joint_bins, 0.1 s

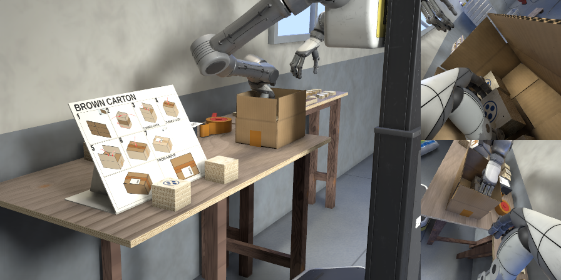R joints -2 64 -2 129 78 -75 -34, 454 -398 232, 6 -17 -98, 38 92 -13, 77, tips 11 4 134, 25 98 136, 6 97 136, -12 98 131. L joints 50 29 -88 109 34 -45 16, 465 -83 88, 11 2 -99, -10 99 1, 67, tips 12 -9 134, 24 -93 136, 7 -93 135, -12 -93 131. Torso joints 841. Base. Camera -648 1622 485, 61 -75 -24, -78 -63 0

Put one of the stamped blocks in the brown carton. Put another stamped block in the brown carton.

128 128 128 128 128 128 128 191 128 128 128 128 128 128 128 128 128 128 128 128 127 127 127 125 127 130 127 129 128 128 128 128 128 128 128 128 128 128 128 128 128 128 128 128
